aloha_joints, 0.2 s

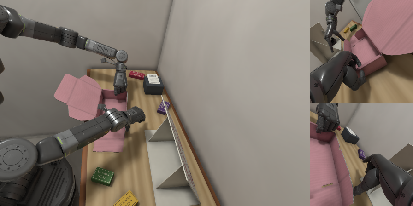R joints 62 6 -73 56 70 -27 -14, 609 112 83, 21 28 -94, 56 75 34, 71, tips 15 -12 123, 15 105 124, 6 44 74, -10 41 66, -21 39 60. L joints 51 51 -55 63 109 -76 -85, 484 334 56, -1 -6 -100, -10 99 -6, 1, tips 18 -34 105, 19 -55 108, 7 -45 63, -10 -42 56, -22 -41 51. Torso joints 312. Base. Camera 576 -461 716, 14 75 -65, 98 -2 19
[0.897, 0.887, -0.959, 1.107, 1.894, -1.324, -1.492, 0.01, 0.018, -0.034, 0.105, 0.019, -0.055, 0.108, 0.007, -0.045, 0.063, -0.010, -0.042, 0.056, -0.022, -0.041, 0.051, 1.080, 0.103, -1.279, 0.971, 1.222, -0.471, -0.239, 0.74, 0.015, -0.012, 0.123, 0.015, 0.105, 0.124, 0.006, 0.044, 0.074, -0.010, 0.041, 0.066, -0.021, 0.039, 0.060, 0.312, 0.000, 0.000, 0.000]

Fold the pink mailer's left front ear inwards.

[0.887, 0.877, -0.964, 1.087, 1.891, -1.319, -1.507, 0.00, 0.019, -0.044, 0.098, 0.023, -0.036, 0.095, 0.007, -0.045, 0.063, -0.010, -0.043, 0.056, -0.021, -0.041, 0.051, 1.046, 0.164, -1.294, 1.146, 1.116, -0.500, -0.100, 0.75, 0.016, -0.011, 0.123, 0.016, 0.106, 0.123, 0.006, 0.044, 0.074, -0.009, 0.040, 0.066, -0.020, 0.039, 0.060, 0.311, 0.000, 0.000, 0.000]
